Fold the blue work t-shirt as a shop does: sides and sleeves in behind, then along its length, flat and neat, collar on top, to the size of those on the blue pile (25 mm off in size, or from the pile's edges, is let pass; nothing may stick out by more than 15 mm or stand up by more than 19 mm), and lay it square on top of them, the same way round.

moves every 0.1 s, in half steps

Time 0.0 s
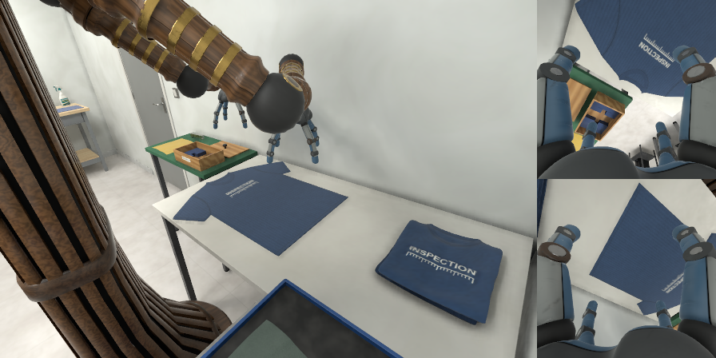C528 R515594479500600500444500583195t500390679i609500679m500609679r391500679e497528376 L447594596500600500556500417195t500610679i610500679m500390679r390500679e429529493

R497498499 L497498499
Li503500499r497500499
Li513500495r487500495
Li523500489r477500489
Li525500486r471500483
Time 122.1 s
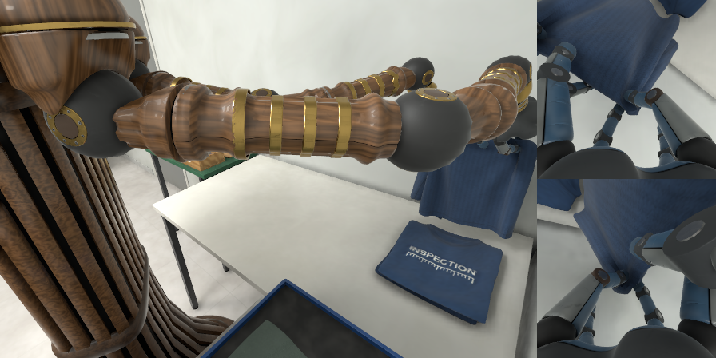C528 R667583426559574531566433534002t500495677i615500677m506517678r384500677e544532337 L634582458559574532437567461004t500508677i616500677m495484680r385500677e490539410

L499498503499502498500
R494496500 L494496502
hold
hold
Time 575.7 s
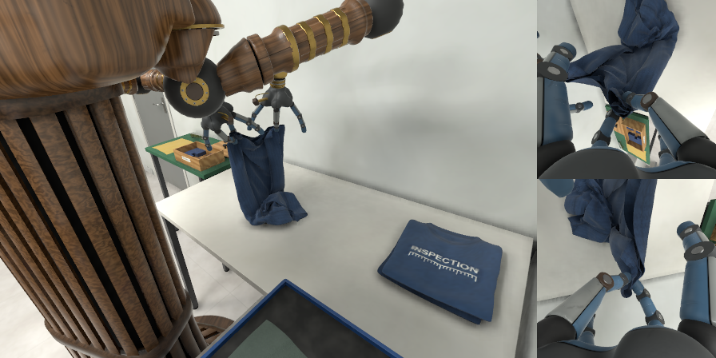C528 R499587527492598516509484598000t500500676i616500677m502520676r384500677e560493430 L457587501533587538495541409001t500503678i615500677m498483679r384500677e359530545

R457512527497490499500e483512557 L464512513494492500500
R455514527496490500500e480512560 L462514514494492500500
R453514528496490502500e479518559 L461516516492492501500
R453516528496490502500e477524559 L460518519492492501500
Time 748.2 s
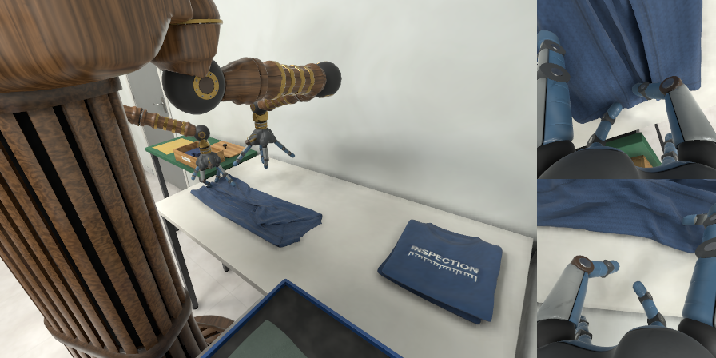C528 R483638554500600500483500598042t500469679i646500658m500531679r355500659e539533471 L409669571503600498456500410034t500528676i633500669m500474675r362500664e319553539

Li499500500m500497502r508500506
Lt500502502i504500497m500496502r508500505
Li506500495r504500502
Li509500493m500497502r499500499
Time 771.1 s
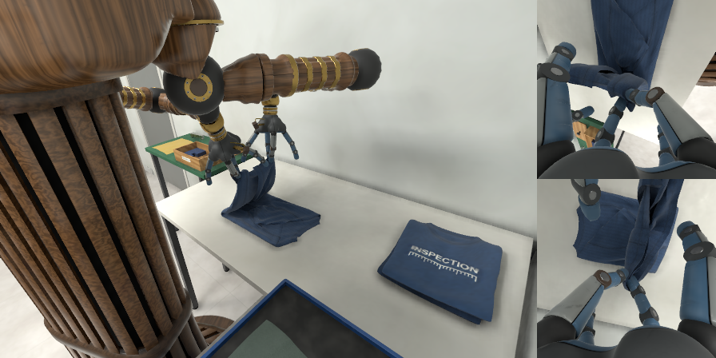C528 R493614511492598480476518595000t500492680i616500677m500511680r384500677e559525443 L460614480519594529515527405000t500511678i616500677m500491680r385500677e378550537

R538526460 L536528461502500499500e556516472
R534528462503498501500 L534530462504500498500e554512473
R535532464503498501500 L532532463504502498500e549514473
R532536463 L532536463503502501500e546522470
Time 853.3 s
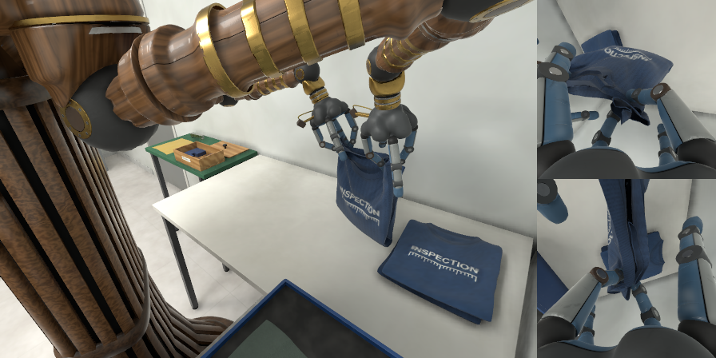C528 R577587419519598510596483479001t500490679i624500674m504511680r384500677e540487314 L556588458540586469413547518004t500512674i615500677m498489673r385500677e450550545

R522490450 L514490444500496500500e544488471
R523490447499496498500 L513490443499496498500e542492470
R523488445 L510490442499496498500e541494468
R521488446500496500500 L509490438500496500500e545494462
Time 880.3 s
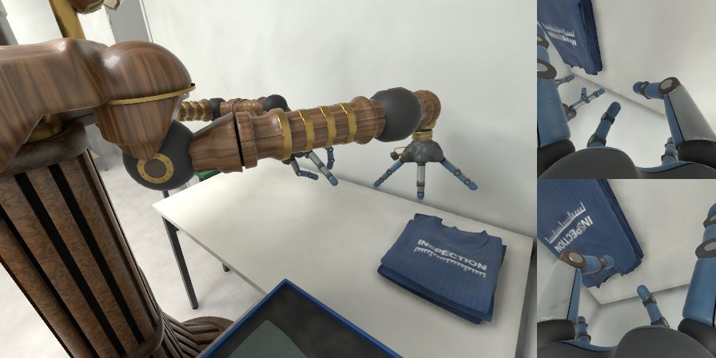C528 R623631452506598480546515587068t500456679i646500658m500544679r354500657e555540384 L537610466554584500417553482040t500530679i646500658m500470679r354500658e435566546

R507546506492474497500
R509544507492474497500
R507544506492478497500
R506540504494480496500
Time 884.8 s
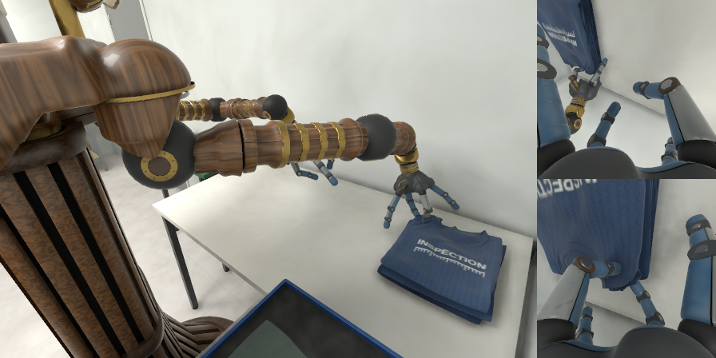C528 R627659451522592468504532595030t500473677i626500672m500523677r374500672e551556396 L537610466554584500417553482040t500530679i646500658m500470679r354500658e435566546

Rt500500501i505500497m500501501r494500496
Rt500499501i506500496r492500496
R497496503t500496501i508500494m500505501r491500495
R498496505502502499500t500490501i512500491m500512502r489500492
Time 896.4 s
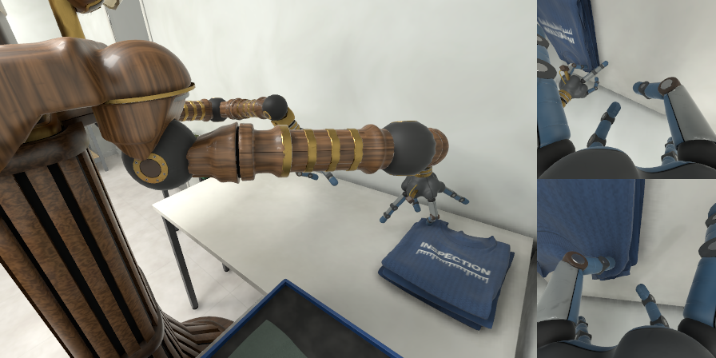C528 R629657453521598501501499600062t500459679i646500657m500540679r354500657e557553370 L537610466554584500417553482040t500530679i646500658m500470679r354500658e435566546

R496502502t500501500
R499502503
R500500504
R498498505
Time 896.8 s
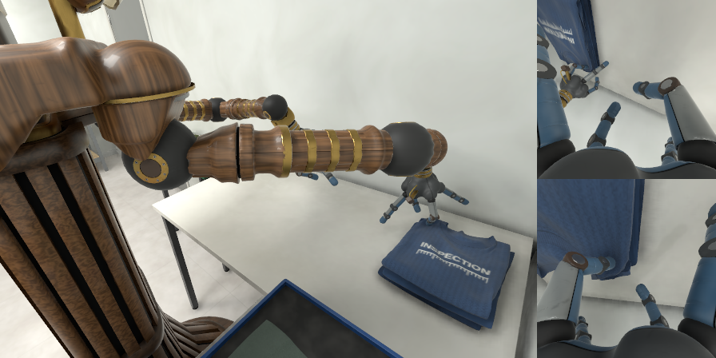C528 R630658453521598501501499600061t500459679i646500657m500540679r354500657e557554371 L537610466554584500417553482040t500530679i646500658m500470679r354500658e435566546

R499496507
R500496506
R500498504
hold
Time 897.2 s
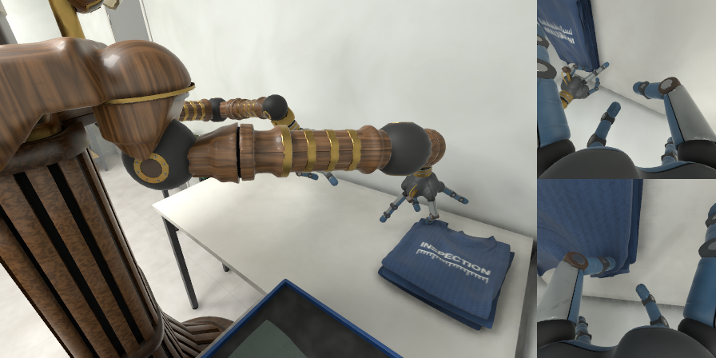C528 R630658454521598501501499600061t500460679i646500657m500540679r354500657e557554373 L537610466554584500417553482040t500530679i646500658m500470679r354500658e435566546

R496496502
hold
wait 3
R498498501
Rt500499500
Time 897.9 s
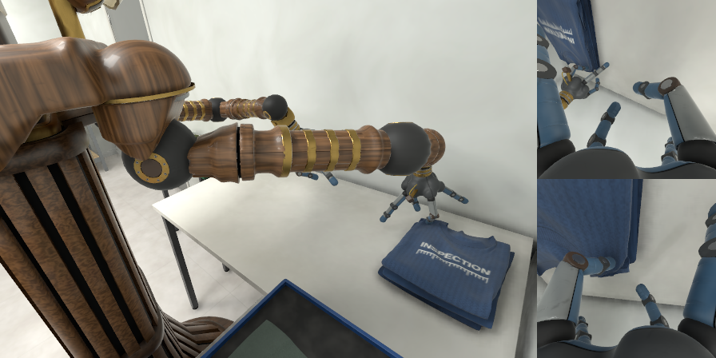C528 R630658455521598501501499600061t500460679i646500657m500540679r354500657e557554373 L537610466554584500417553482040t500530679i646500658m500470679r354500658e435566546

R496498502
hold
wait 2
R497500497504500500500
R495502498508500499500t500501500
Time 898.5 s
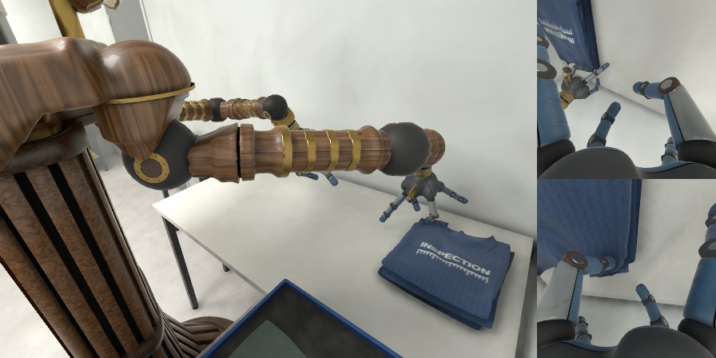C528 R630658455521598502501497600062t500459679i646500657m500540679r354500657e557555372 L537610466554584500417553482040t500530679i646500658m500470679r354500658e435566546

hold
hold
hold
R498500505
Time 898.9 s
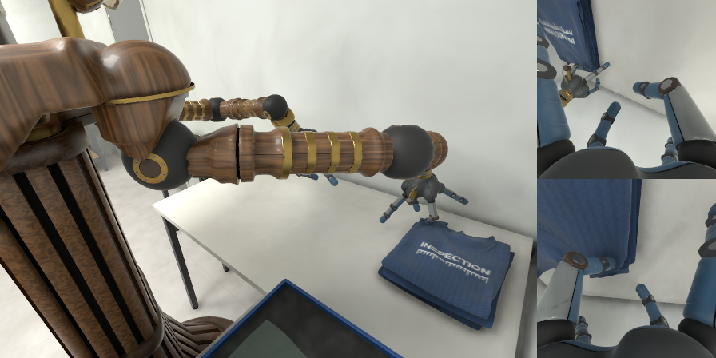C528 R630658455521598504501495600061t500459679i646500657m500540679r354500657e557555370 L537610466554584500417553482040t500530679i646500658m500470679r354500658e435566546

R499498507
R500498506
R500498504
R500498504
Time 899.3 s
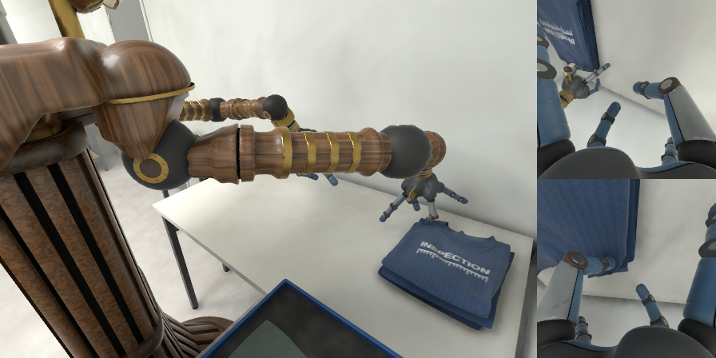C528 R630658456521598504501495600061t500459679i646500657m500540679r354500657e557555372 L537610466554584500417553482040t500530679i646500658m500470679r354500658e435566546

hold
hold
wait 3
R497498503
R498498505
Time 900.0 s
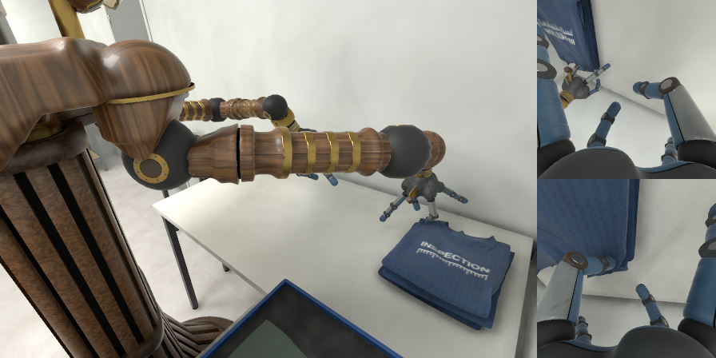C528 R631658456521598504501495600062t500459679i646500657m500540679r354500657e557555373 L537610466554584500417553482040t500530679i646500658m500470679r354500658e435566546

R497500508
R497500508
R499498507
R500498506t500501499
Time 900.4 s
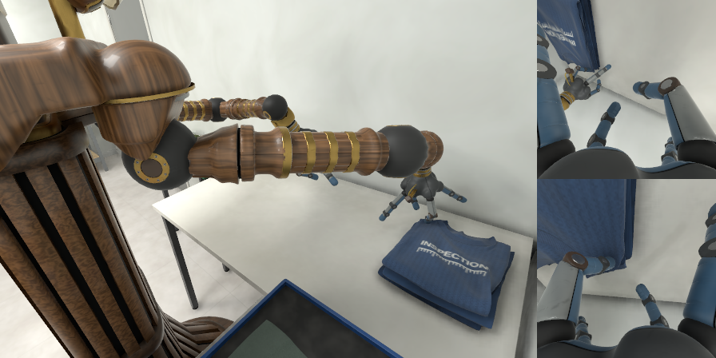C528 R631658458521598504501495600062t500459679i646500657m500540679r354500657e556556374 L537610466554584500417553482040t500530679i646500658m500470679r354500658e435566546

R499498507
R498498505
hold
hold
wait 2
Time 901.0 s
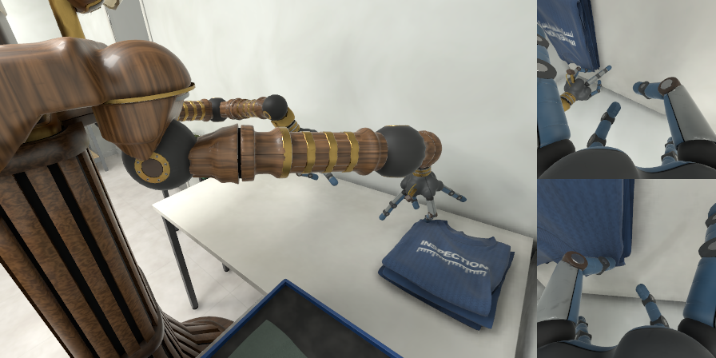C528 R631659459521598505501495600061t500460678i646500657m500540679r354500657e556556376 L537610466554584500417553482040t500530679i646500658m500470679r354500658e435566546

R496490500t500500501
R496482500e499494507
R497476497e501492508
R497474497e500492504
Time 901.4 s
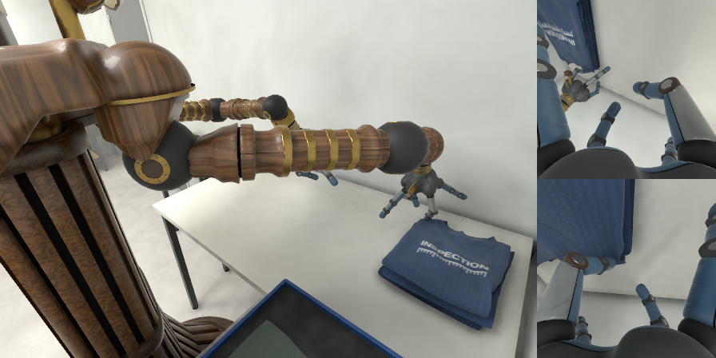C528 R631655459521598505501495600061t500460679i646500657m500540679r354500657e557554375 L537610466554584500417553482040t500530679i646500658m500470679r354500658e435566546

R498476494e499492503
R494482492
R492484486
R492486480
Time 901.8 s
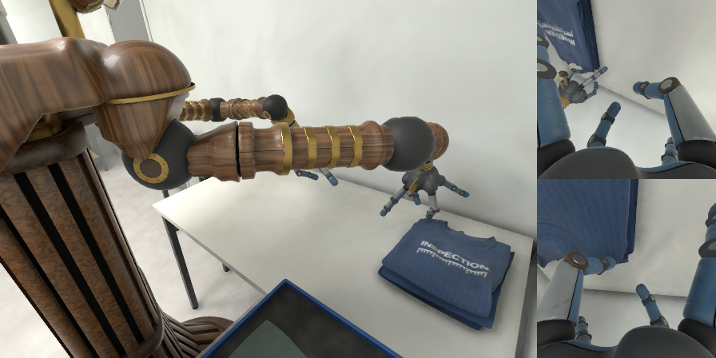C528 R630652456521598505501495600061t500460679i646500657m500540679r354500657e557551372 L537610466554584500417553482040t500530679i646500658m500470679r354500658e435566546

R491488478
R490492476
R491494478
R492496480
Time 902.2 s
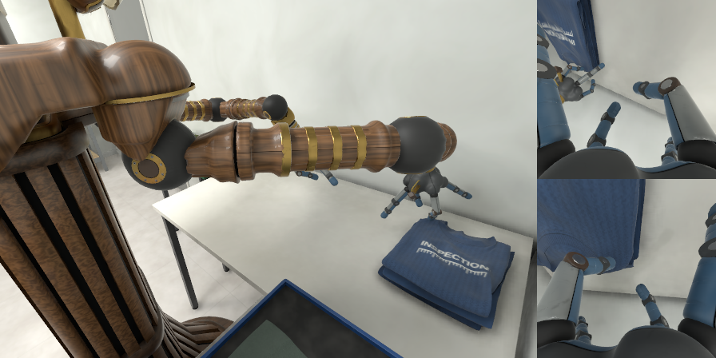C528 R629651451521598505501495600061t500460679i646500657m500540679r354500657e558549365 L537610466554584500417553482040t500530679i646500658m500470679r354500658e435566546

R494498490
hold
hold
hold
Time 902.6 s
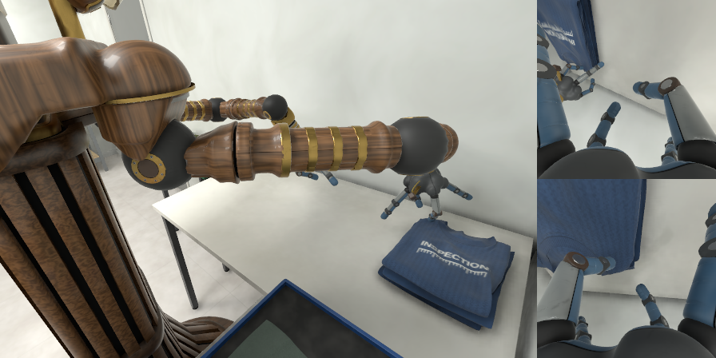C528 R629651450521598505501495600061t500460679i646500657m500540679r354500657e558549364 L537610466554584500417553482040t500530679i646500658m500470679r354500658e435566546

R496502502
R498508505
R499516507
R499518507
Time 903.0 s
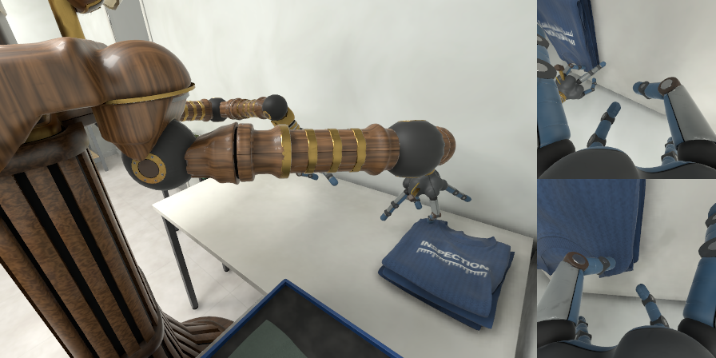C528 R629654451521598505501495600061t500460679i646500657m500540679r354500657e558551365 L537610466554584500417553482040t500530679i646500658m500470679r354500658e435566546

R498518505e497516523
R498518505e497518523
R497516503e496516521
R496514502
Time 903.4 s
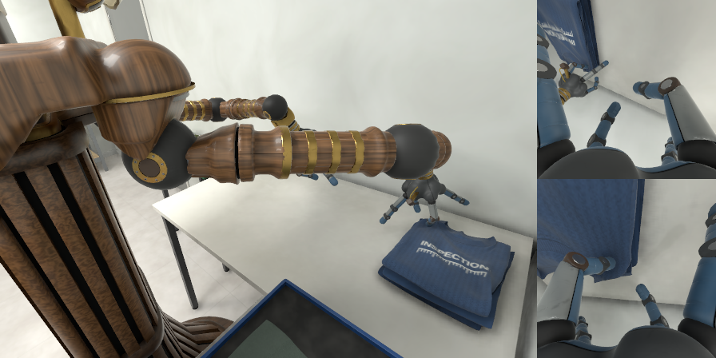C528 R629658452521598505501495600061t500460679i646500657m500540679r354500657e557553368 L537610466554584500417553482040t500530679i646500658m500470679r354500658e435566546

R497506503
Rt500499500
R497502508
R498502510
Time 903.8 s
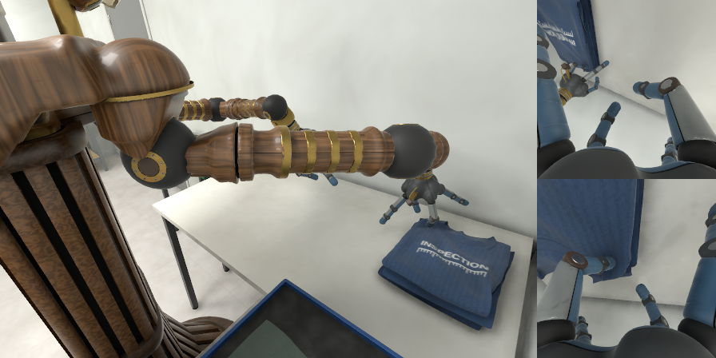C528 R629658453521598504501496600062t500459679i646500657m500540679r354500657e557554369 L537610466554584500417553482040t500530679i646500658m500470679r354500658e435566546

R498500510
R498502510
R496502512
R496500512t500502499
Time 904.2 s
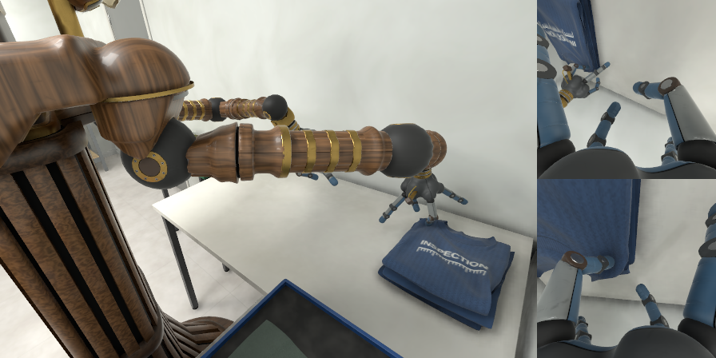C528 R630658455521598504501496600064t500457679i646500657m500540679r354500657e557554371 L537610466554584500417553482040t500530679i646500658m500470679r354500658e435566546

R496502512t500503499
R498502510t500503499
R497500508t500503500
R496498506
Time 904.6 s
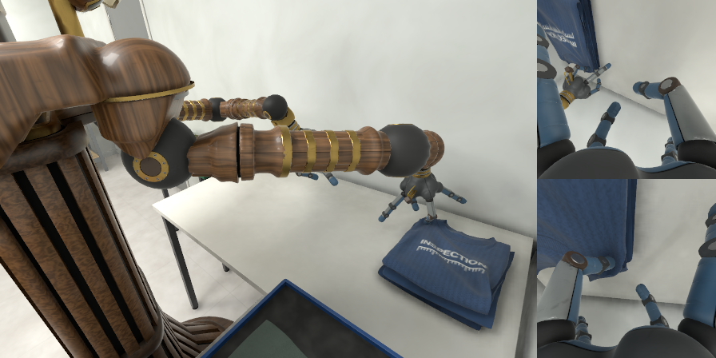C528 R630659457521598504501496600062t500459679i646500657m500540679r354500657e557555373 L537610466554584500417553482040t500530679i646500658m500470679r354500658e435566546

hold
hold
hold
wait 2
R496490500
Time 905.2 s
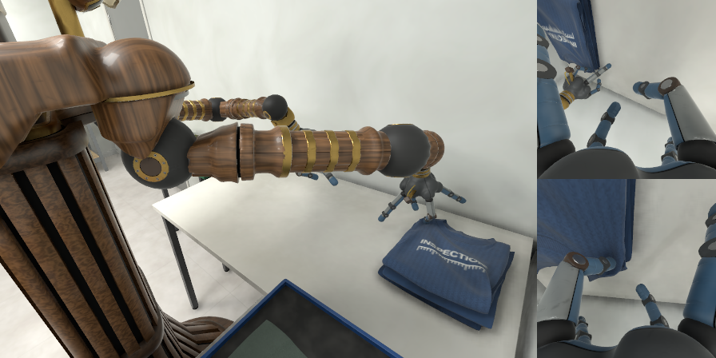C528 R630659457521598504501495600060t500460679i646500657m500540679r354500657e557555373 L537610466554584500417553482040t500530679i646500658m500470679r354500658e435566546

R495482498t500499500
R498474494
R499468492
R498464490
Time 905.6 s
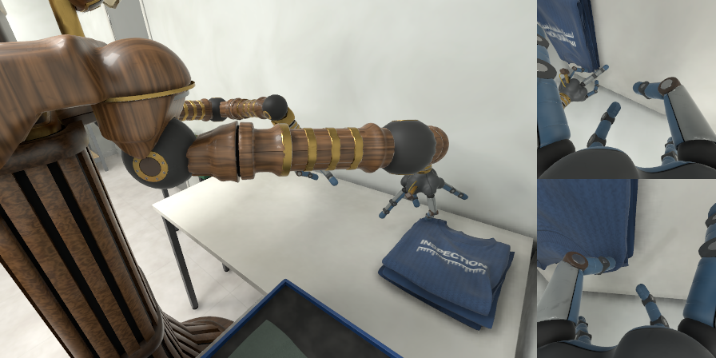C528 R630654456521598505501495600061t500460679i646500657m500540679r354500657e557552370 L537610466554584500417553482040t500530679i646500658m500470679r354500658e435566546

R500466489e501484497
R499468487e502482499
R501468487
R501474487
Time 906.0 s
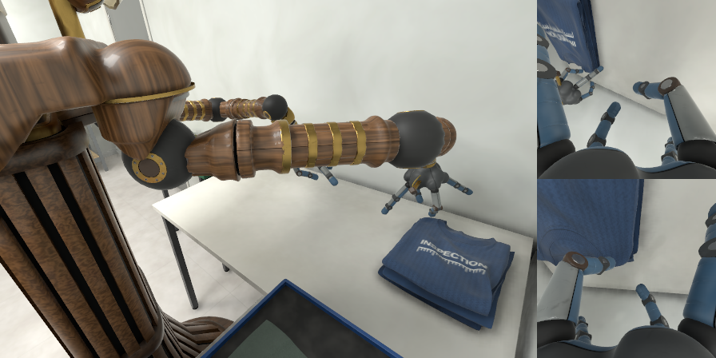C528 R630647453521598505501495600061t500459679i646500657m500540679r354500657e558547367 L537610466554584500417553482040t500530679i646500658m500470679r354500658e435566546

R500480489
R500488494
hold
hold
hold
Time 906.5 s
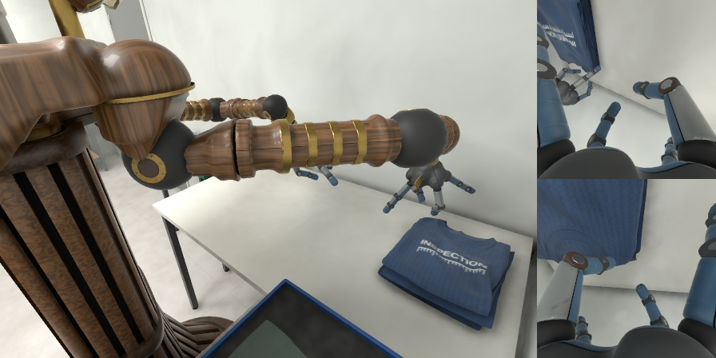C528 R631645452521598505501495600061t500459679i646500657m500540679r354500657e558546365 L537610466554584500417553482040t500530679i646500658m500470679r354500658e435566546

R496488495500504500500t500497500m500503500 L496498500t500502500m500497500
R496478491499508503500t500491500m500509500 L495496498499502498500t500508500m500492500
R497470488499510503500t500486500m500514500 L494494496499504498500t500513500m500487500
R496468486499514503500t500483500m500517500 L494494496t500517500m500483500
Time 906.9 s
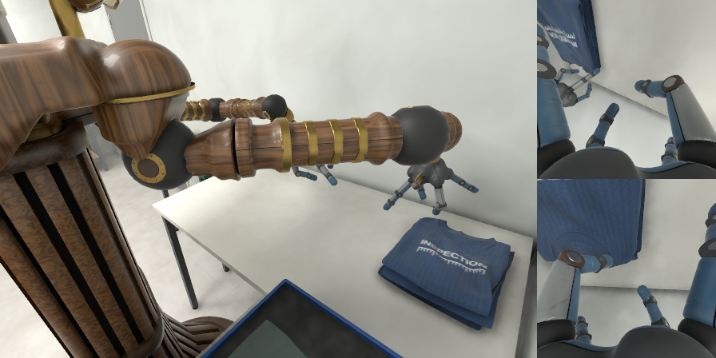C528 R631642450520598504505495600071t500454679i646500657m500545679r354500657e558544364 L537610466554584499417553482048t500534679i646500658m500466679r354500658e434566547

R498464484497516503500t500483500m500519500 L493494494498504501500t500518500m500481500
R497460482497516503500t500484500m500517500 L493494494497504499500t500518500m500481500
R497458482497516503500e499478509 L491494495497504499500t500518500m500481500e494506502
R497456477497518503500e498476512 L491494495497504499500t500516500m500482500e494502502
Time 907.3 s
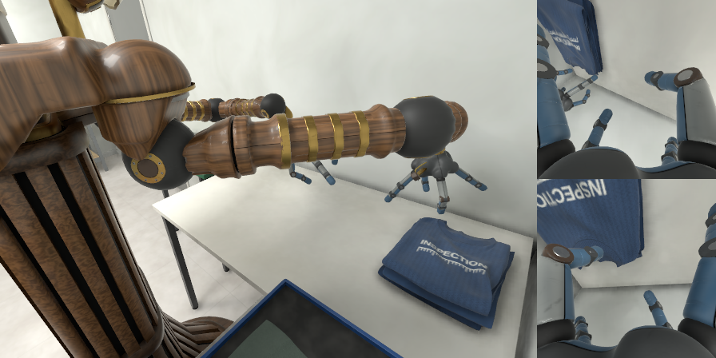C528 R631634446518598499518497598116t500432679i646500657m500567679r354500657e558539363 L536609464554584496417553484097t500559679i646500658m500442679r354500658e434566547

R497452477497520503500 L491494495497504499500m500488500
R496450476496522506500 L491492495499506498500
R496448476497524508500 L493492494499506498500
R497448473497524508500 L493492494497504499500
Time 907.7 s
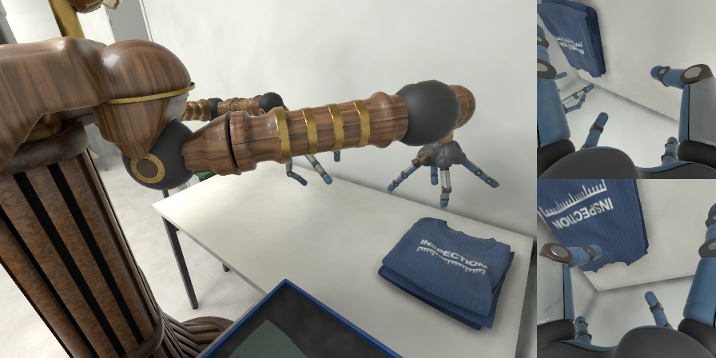C528 R630623440514599495535500594119t500430679i646500657m500569679r354500657e558533362 L535608463555583493417554487119t500569679i646500658m500431679r354500658e432566548

R498446470498524505500e499478509 L491494493497504499500
R498444470498526505500e498474510 L491492493497506499500
R497442471499528507500 L491492493497506499500
R496442469499528509500 L491492493497506499500
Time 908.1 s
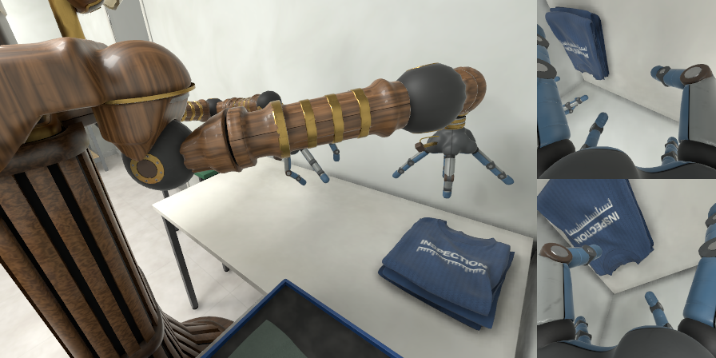C528 R630613435508599492550503586119t500430679i646500657m500569679r354500657e557527360 L534606462555583490417554489119t500569679i646500658m500431679r354500658e431567549

R497444467499528509500 L491492493497506499500
R497444467499530509500 L492492492497506499500
R497442467499530509500e499482513 L492492490497506499500
R497442467500530511500e496482512 L490492491497506499500
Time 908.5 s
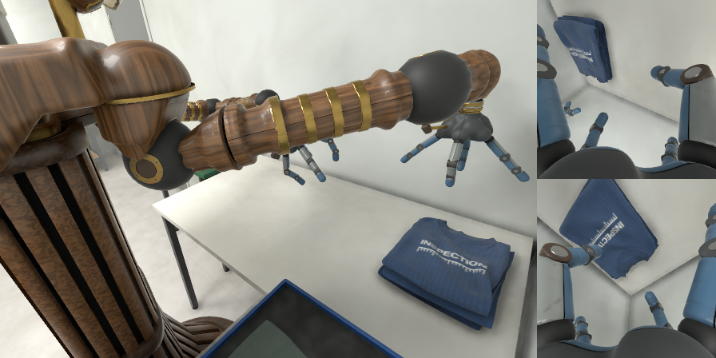C528 R630600426499600491570507571119t500430679i646500657m500569679r354500657e557522358 L533605459555582485417554492119t500569679i646500658m500431679r354500658e430567549

R497442467502530510500 L489492494497506499500
R496444465501528508500 L491492495497506499500
R496446465504528509500 L492492492497506499500
R497448467504530509500 L491492493497506499500
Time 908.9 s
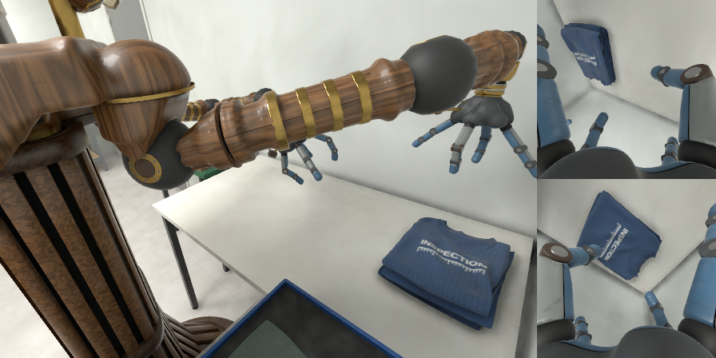C528 R630588419490599495584511554119t500430679i646500657m500569679r354500657e556518355 L531603458555582481417555495119t500569679i646500658m500431679r354500658e429568550

R497448467504530509500 L491492493497506499500
R495448467505528507500e497484499 L491492493497506499500
R495450467505528507500e497484497 L491494493498506501500
R496452469505526507500e498492496 L491494495498504501500
